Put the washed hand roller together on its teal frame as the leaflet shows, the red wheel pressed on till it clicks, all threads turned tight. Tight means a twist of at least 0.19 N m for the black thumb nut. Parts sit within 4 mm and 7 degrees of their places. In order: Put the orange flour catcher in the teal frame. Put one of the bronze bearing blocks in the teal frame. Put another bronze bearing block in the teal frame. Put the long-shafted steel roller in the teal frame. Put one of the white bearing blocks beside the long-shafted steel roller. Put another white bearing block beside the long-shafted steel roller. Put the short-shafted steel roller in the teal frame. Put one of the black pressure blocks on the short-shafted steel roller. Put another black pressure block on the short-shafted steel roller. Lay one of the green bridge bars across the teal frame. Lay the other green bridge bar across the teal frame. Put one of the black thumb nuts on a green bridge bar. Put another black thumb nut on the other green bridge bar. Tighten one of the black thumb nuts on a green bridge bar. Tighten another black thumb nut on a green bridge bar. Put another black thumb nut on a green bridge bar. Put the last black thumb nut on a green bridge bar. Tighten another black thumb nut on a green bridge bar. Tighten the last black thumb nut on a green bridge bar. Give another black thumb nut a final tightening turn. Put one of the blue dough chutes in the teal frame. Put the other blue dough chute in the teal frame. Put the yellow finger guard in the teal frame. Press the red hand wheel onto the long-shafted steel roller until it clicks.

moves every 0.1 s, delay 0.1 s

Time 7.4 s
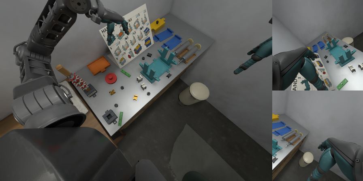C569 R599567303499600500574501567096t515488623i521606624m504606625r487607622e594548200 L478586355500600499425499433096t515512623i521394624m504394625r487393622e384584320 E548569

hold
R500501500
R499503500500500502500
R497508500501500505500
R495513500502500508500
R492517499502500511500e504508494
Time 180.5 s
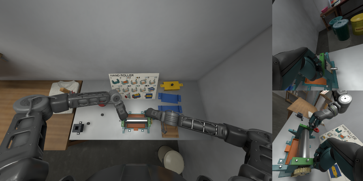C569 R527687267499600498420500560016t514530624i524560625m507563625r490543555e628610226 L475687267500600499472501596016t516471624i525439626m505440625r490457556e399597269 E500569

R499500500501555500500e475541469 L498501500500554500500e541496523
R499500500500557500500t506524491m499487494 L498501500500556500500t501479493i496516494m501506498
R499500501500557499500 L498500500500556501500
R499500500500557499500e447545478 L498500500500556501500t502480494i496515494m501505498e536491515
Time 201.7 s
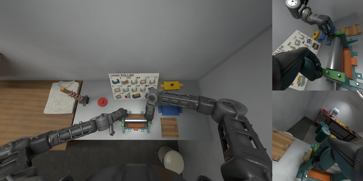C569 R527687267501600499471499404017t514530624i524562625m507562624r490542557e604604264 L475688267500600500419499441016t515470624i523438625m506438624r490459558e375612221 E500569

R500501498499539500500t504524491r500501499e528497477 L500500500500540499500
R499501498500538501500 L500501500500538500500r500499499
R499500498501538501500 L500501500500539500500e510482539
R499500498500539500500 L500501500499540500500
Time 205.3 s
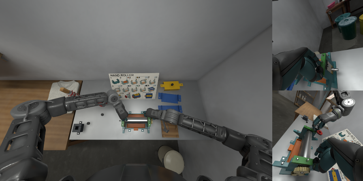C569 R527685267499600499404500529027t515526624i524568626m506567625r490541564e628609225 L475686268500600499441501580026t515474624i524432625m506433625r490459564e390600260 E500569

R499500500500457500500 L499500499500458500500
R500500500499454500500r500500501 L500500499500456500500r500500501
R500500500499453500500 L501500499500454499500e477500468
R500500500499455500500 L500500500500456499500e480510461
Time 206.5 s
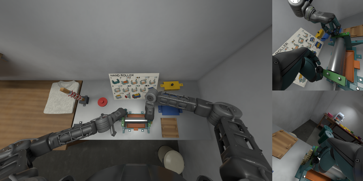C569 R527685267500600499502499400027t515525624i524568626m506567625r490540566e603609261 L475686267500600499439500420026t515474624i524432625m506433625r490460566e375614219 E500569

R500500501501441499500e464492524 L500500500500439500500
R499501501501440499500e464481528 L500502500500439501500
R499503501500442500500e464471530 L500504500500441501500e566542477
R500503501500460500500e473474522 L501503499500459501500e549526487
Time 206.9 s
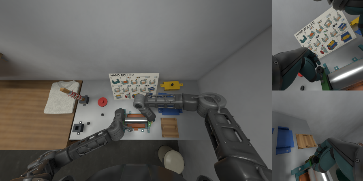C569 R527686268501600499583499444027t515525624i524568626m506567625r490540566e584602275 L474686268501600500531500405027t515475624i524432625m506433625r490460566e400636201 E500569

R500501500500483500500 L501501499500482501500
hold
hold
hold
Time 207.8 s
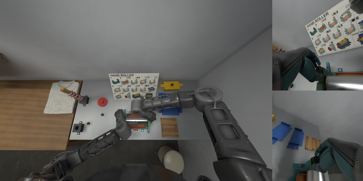C569 R528686268501600499590499457027t515526624i524568626m506567625r490540566e581599277 L475687267500600500546500411027t515475624i524432625m506433625r490460566e406639200 E500569

hold
R500501500t500504501i500494500m500496501 L500502500t500495500i500504500m500504500
R500502500 L501503500
R500503500t500504500i500494500m500495500 Lt500495500i500504500m500504500
Rt500500499i500499500m500494500 L500501500t500501500i500504501m500504501
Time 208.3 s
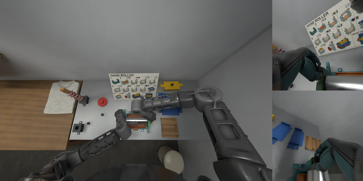C569 R528687268501600499590499457022t515527625i524564626m506564626r490540566e581599277 L475688267500600500545500411021t515472625i524435625m506436625r490460566e406639200 E500569

Rt500503499i499498499m500498499 L500501500i500504500m500499500
R500501500500502500500t501513497i499493498m500495498r500500499 L500501500500502500500t500498500i500501500m501500500
R500501500500513500500t502523493i498489496m499491495r500500497 L500501500500513500500t501487497i499503498m500504498r500500499
R500500500500527500500t502521494i498490497 L500500500500528500500t502480494i498507497m500509497r500500497
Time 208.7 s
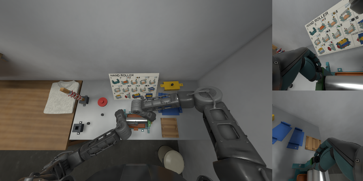C569 R528687268501600499590499456019t515528624i524562626m507562626r490541566e581599277 L475688268500600500545500411021t515473625i524438626m506436625r490460566e406639200 E500569

R500500499500543500500t503521494i498490497r500500497 L500500500500544500500i498508497m499509496
R500500499500555500500r500500497e530509485 L500500501500555500500t501480493i499509497m500510496r500500497e443461528
R500500499500560500500 L500500500500560500500t501478492i499510496m500511495r500500497
R501500499499560500500t503523492i498488496m500491496r500500497 L500500500500560500500t501475491i499511496m500512495
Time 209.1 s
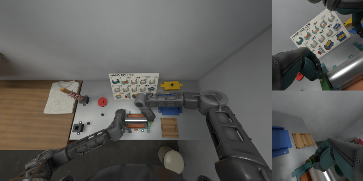C569 R528687267501600499552499415017t514529624i524562626m506561625r490541562e589603272 L475688267500600500490500401017t516470624i523439625m506437625r490460563e389629207 E500569

R501500498499555500500t504524492m500490496e539503476 L500500500500556499500r500500497
R500500498500550500500t504526490i498486495m500489495r500501497 L500499500499551499500t500476491i498510497
R500500498500546500500r500501497 L500499500499547499500r500499497
R500500498500542501500 L500500500500542499500
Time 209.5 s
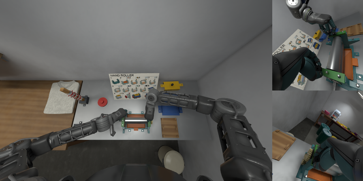C569 R528687267501600499475499403017t514530624i524561626m506561625r490541559e605604263 L475688267500600500421500438016t516469624i524439625m506437625r490460559e375612222 E500569

R500500498500539501500i497487495r500501498e528496476 L500500501500539499500
R500500498500538500500 L500500501500539500500r500499498
R500500498500538500500 L500500501500539500500e511484538
R500500498500539500500 L500500501500540500500
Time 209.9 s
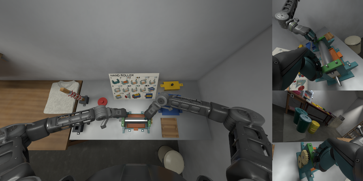C569 R527687267501600498425499434017t513530624i524561625m507562625r490542556e617604253 L474688267501600500400500492016t516469624i524439625m506437625r490458557e374602237 E500569

R499500498501539501500t506526490r500501500 L500500501499540500500
R499500498501539501500e518505467 L500500501499541500500
R499500498500540500500e514516457 L500500501500541500500
R499500498500540500500e509519455 L500500500500541501500
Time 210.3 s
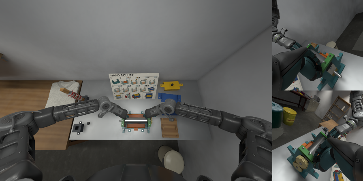C569 R527687267500600498401500485017t514530624i524561625m507562625r490543556e625603241 L474688267501600499412501547016t516469624i524439625m506437625r490458556e381601250 E500569

R499500498501540500500 L501500500500542501500t499477491r500499500
R498500498501540500500 L501500500500542501500
R498500498501542500500 L500500500500542500500
R498500498501546500500 L500500500500546500500
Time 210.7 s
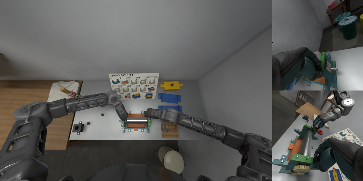C569 R527688267500600498409500542017t514530624i524561625m507562625r490543556e628610224 L474688267501600499453501588016t516469624i524439625m506437625r490457556e392603260 E500569

R498500499501551500500t507526491i497486495 L501500500500551501500e540497528
R498500500500556500500 L501500500501556501500
R498500500500560499500 L501500499501560501500e544490526
R498500500501562499500 L499501499501562501500t497477492i498512496e542487523
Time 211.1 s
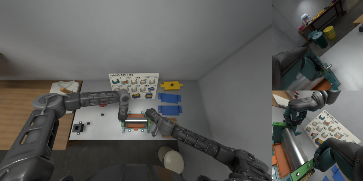C569 R527687267499600499459501591017t515530624i524562625m507562625r490543556e619624206 L475688268501600499522501598016t517469624i524438625m506438625r490457556e407602270 E500569

R498500500501560499500 L498501500501560501500
R498500500501542499500e447525481 L499500500500542501500
R498499500500519499500 L500500500500519501500
Lt501475491i498508497
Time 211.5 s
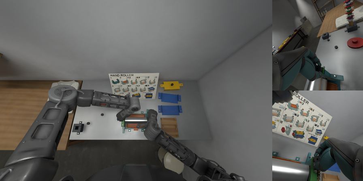C569 R527687268499600500535501594017t515530624i524562625m507561625r490543556e594639192 L474688268499600498584501554016t513470624i524440625m506438625r490457556e421597278 E500569

hold
Rt504523492i498488496m499492497 Lt502479493i498507498m500510496
R498499500501504499500t502510498i499495499m500496499 L500500499500503500500t500491498i499503499m500504499
R498499500501507500500t500499500i500501500m500501500 L500499499500507499500t500501500i500499500m500499500
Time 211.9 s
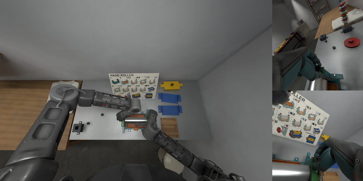C569 R527687267499600500538501592017t515530624i524562626m506561625r490543556e593639192 L474688268499600499586502550016t513470624i524440625m506438625r490457556e422597278 E500569

R498498501500488500500t500497500i500503500m500503500 L500498499500491499500t500503500i500498500m500498500
R498497501500461500500t501496500i500504500m500504500e548480518 L500497500500468500500t499504500i500496500m500496500e484503494
R499495500500444500500t501496500i500504500 L500496500500453500500
R500495499500440500500m500502499 L500495501500450500500m500498500
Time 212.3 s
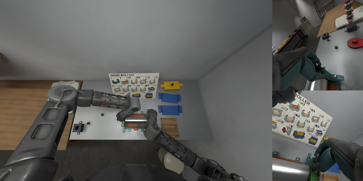C569 R526687268500600500519500598024t515527625i524565626m506565625r490543556e600637194 L474687267500600499577501563022t513473624i525436625m506435625r490457556e419598277 E500569

R499496498500439500500t500499500r500498504 L499497500500450500500t501501500i500498500m500499500r500502504
R500498498500440500500t500501500m500501500r500497506 L499499500500451500500r500503506e466503483
R502499500500446501500r500497507 L500500501500455500500t502500500i499498500r500503507
R502500501499452501500r500499506 L500500501500460500500r500501506
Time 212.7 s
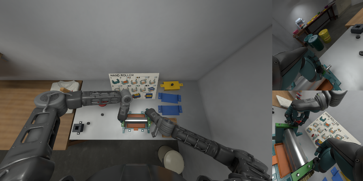C569 R526686267500600500438501578028t515524625i524568626m506567625r490541559e623620211 L474686267500600499516501599026t513475624i525434625m506433625r490459559e406600271 E500569

R501500500499456501500 L500500500500464500500
R500499501500458501500 L499500499500465499500m500499500
R500500501500458500500r500500501 L499500500500466499500r500500501e473497481
R500500500499457500500r500500501 L499500499500465500500
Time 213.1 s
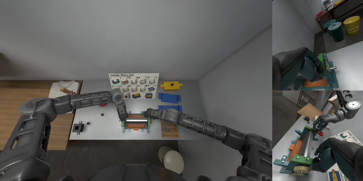C569 R527686267500600499403500525027t516525625i524568626m506568625r490540565e628608228 L475686268500600499462501592027t515475624i524432625m506433625r490460565e394601263 E500569

R500500500499453500500 L500500500500462500500
R500500500499449500500 L500500499500458499500
R500500500499446500500 L499500500500456499500e473493473
R500499500500444500500 L499500500500454500500
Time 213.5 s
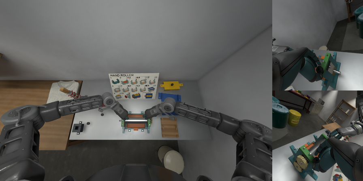C569 R527686267500600499412499452027t516525625i524568626m506568625r490540566e620607246 L474686268500600499414501551027t515475624i524432625m506432625r490460566e380599250 E500569

R500500501500446500500 L501500500500455500500e480506465
R500500500500450500500 L502499498500459499500e484518456
R500500500500453499500 L500500498500461499500e489521455
R500500501500453499500 L499500500500461500500
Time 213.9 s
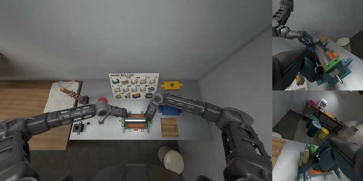C569 R528685267499600499461499408027t516525625i524568626m506568625r490540566e609609256 L475686267500600499400500499027t515475624i524432625m506432625r490460566e375602239 E500569

R500500502500453499500 L499501501500461500500
R500500501500451499500 L500500500501459500500
R500500500500446499500 L501500500501454500500
R499501500501442499500e465486525 L501501500500450501500
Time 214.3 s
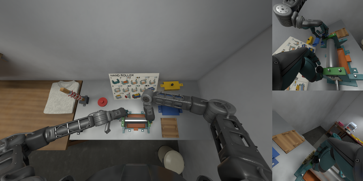C569 R528685267500600499537499407027t516525625i524568626m506568625r490540566e592608268 L475686267501600499421500439027t515475624i524432625m506432625r490460566e375613219 E500569

R499503500501441500500e464474530 L501504501500449501500
R500503501500454500500e470471526 L500504501501460500500
R501502501499477499500 L500502500501479500500
R500500501500494500500
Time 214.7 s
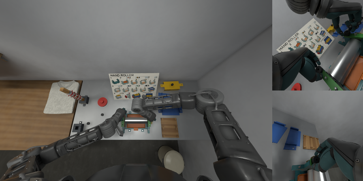C569 R528686268501600500588499452027t516525625i524568626m506568625r490540566e582600276 L475687267501600500467500406027t515475624i524432625m506432625r490460566e383624209 E500569

R500500500 L499501501500499501500
R500500499500500500500
R499501499t499506500i500493500m500495500 Lt500495500i500504500m500505500
R499502500 L501502500
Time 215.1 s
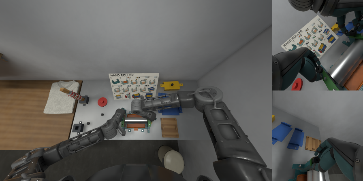C569 R528686268501600500590499457027t516525625i524568626m506568625r490540566e581599277 L475687267500600500473500404027t515475624i524432625m506432625r490460566e384625208 E500569

R500503500t500506500i500493499m500495500 L501503500t500495500i500504500m500505500
Rt500501499i499497499m500499500 Lt501500500i500504500m500505500
R500502500t501513496i498493498m500496498r500500499 L500501500t501500500i500502500m501500500
Rt503525491i498488496m499491496r500500497 Lt501488497i499504499m500504498r500499499
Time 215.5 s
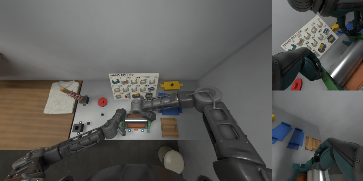C569 R528687268501600499590498457020t515528625i524562626m506563625r490540566e581600277 L475688267500600500473500404020t515472625i524437626m506438626r490460566e384625208 E500569

R500501499500508500500t504532487i497483494m499487494 L500501499500507500500t502475492i498509497m500509496r500500497
R500501499500520500500r500500497 L500501500500518500500t503467487i498514495m499513494
R501501499500535500500r500500497 L500501500500532500500t504470488m499513494r500500497
R501501499500550501500e526508487 L500501500500544500500t503469487i498515495m499514494r500500497
